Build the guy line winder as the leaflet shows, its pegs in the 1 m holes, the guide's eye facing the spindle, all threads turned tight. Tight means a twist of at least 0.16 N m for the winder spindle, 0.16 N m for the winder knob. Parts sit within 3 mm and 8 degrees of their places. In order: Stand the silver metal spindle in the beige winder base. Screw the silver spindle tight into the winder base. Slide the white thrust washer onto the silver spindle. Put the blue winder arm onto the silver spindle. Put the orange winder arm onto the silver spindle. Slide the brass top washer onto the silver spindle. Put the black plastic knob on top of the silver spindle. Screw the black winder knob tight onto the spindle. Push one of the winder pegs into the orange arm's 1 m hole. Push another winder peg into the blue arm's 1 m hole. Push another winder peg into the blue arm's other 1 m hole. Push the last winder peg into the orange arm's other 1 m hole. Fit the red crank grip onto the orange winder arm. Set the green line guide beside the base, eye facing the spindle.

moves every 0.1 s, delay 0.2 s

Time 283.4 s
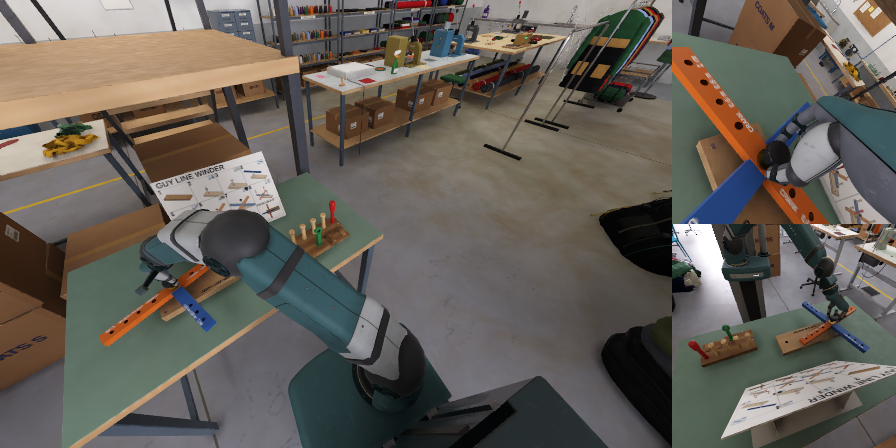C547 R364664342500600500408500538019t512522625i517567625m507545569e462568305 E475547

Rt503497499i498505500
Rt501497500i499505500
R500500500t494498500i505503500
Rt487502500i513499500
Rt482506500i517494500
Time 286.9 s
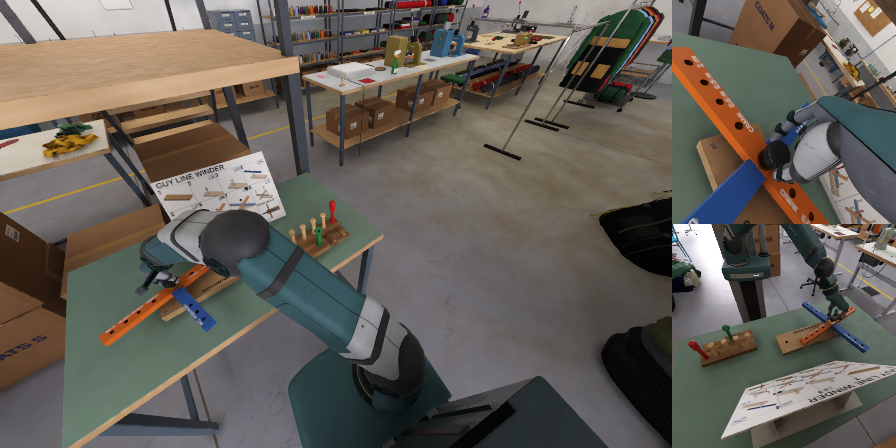C547 R364664342500600500408500538014t503525624i526563625m507545569e462568305 E475547

Rt513512497i493491497
Rt511513497
Rt509514497
Rt504499499i498503500
Rt503496499i498506500
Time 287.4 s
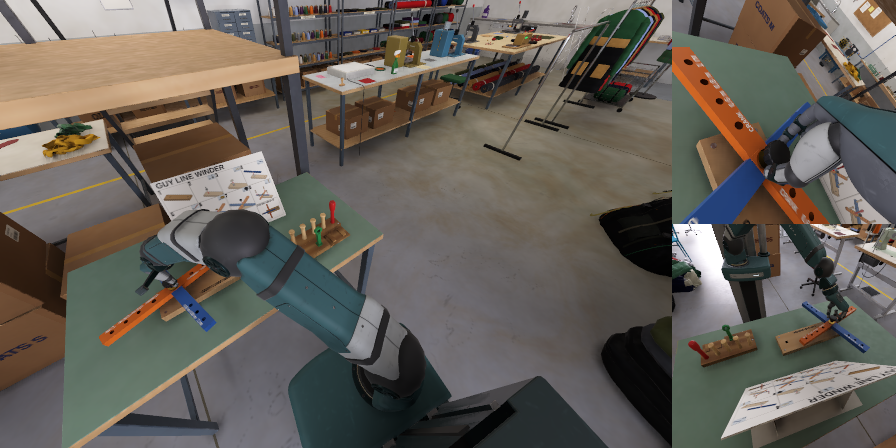C547 R364664342500600500408500538019t514522625i516567625m507545569e462568305 E475547

Rt501497499i500505500
Rt493499500i506502500
Rt485503500i514497500
Rt482507500i517493500
Rt487508500i513492500
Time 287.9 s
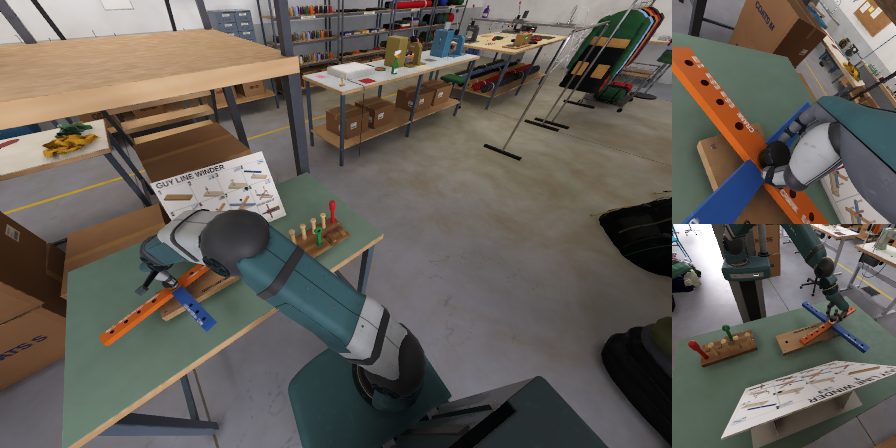C547 R364664342500600500408500538024t510519624i521571625m507545569e462568305 E475547

Rt496509500i504491499
Rt505512500i496489498
Rt509513499i493488497
Rt510509500i494492498
Rt510508500i494492498
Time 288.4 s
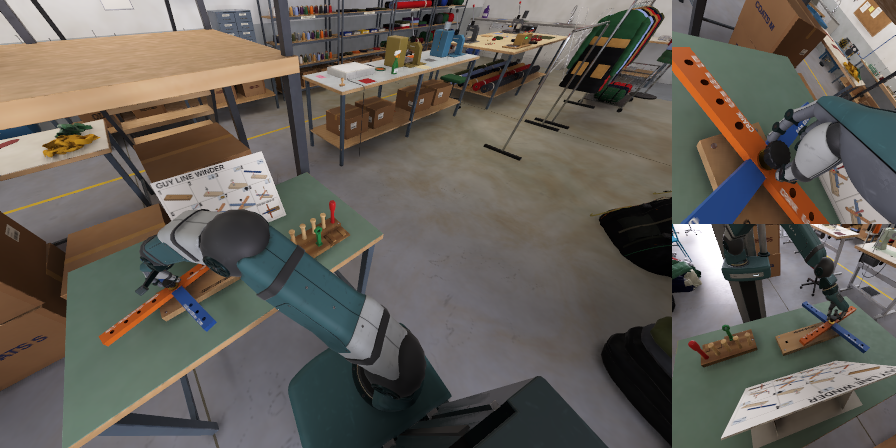C547 R364664342500600500408500538009t499529624i531560624m507545569e462568305 E475547

Rt511507499i493493497
Rt512508499i493493497
Rt513509498i492493497
Rt514510498i492492497
Rt514511497i493491497
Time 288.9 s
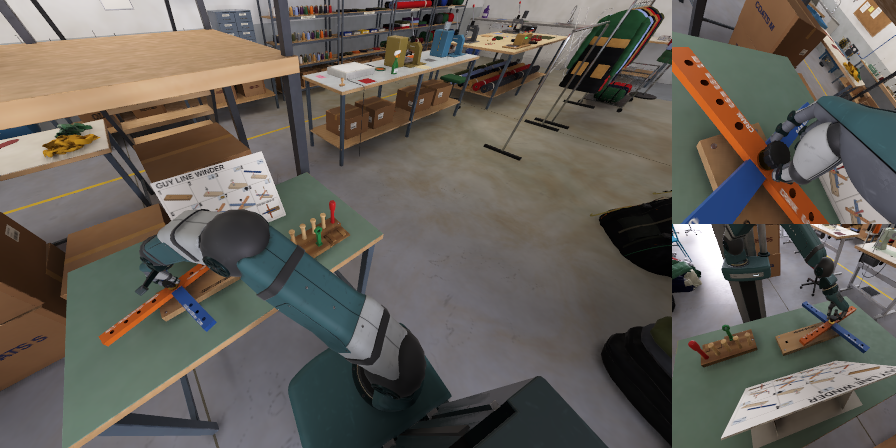C547 R364664342500600500408500538015t504525625i525564625m507545569e462568305 E475547

Rt512512497i494490497
Rt510514497
Rt505500499i498502500
Rt503497499i499505500
Ri499505500
